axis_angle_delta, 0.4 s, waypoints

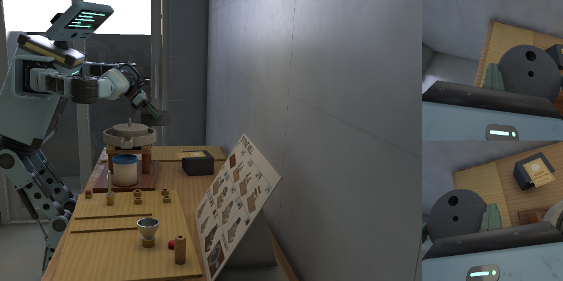R 544 -222 1001, 69 -5 -72, -3 -100 4, 0. L 536 -64 997, 70 4 -71, 2 -100 -3, 0. Base. Camera 558 -2087 1358, 12 96 -24, 99 -12 3

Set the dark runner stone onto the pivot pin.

right position: -0.5 2.4 -6.9; rotation: 0.59 -0.21 0.78 3.2; gripper: 0.0
left position: -0.7 -1.5 -6.8; rotation: -0.55 -0.22 -0.80 3.5
